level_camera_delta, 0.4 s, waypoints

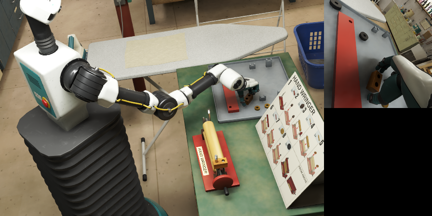R 217 1264 1425, 17 99 -1, 57 -9 82, 64, tips 15 7 125, 24 86 126, 6 86 126, -10 40 66, -22 39 60. Base. Camera 1291, -9 66 74, 99 14 0

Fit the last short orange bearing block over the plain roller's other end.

R500499501500500500492t500503500i500495500m500495500r500500500l500500500 B500500500
